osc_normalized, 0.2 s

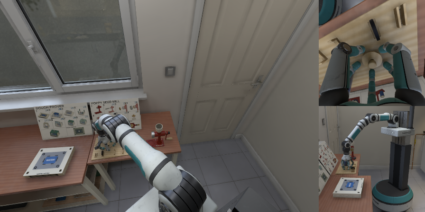R 733 82 766, 0 0 -100, 95 -30 0, 64, tips 0 -40 147, 38 -12 147, 23 33 146, -24 33 146, -38 -13 147. Base. Camera 10 135 1731, 58 -47 -67, -63 -78 0

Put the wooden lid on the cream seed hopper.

[0.000, 0.000, 0.000, 0.000, 0.000, 0.000, 0.26, 0.000, 0.033, 0.000, -0.031, 0.016, -0.001, -0.012, -0.026, 0.000, 0.013, -0.026, 0.000, 0.033, 0.014, -0.001, 0.000, 0.000, 0.000]
